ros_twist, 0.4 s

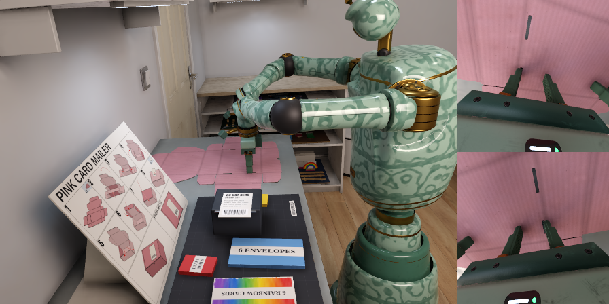R 504 -180 16, 0 5 -100, 0 -100 -5, 44. L 503 -7 18, 0 -7 -100, -1 -100 7, 45. Base. Camera 463 1157 546, 9 -92 -37, -100 -7 -7

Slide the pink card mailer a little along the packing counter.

right_twist: {linear: {x: -0.040, y: -0.003, z: -0.015}, angular: {x: 0.00, y: 0.00, z: 0.00}}
right_gripper: {position: 0.045}
left_twist: {linear: {x: -0.040, y: -0.001, z: -0.015}, angular: {x: 0.00, y: 0.00, z: 0.00}}
left_gripper: {position: 0.045}
cmd_vel: {linear: {x: 0.001, y: 0.000}, angular: {z: 0.001}}
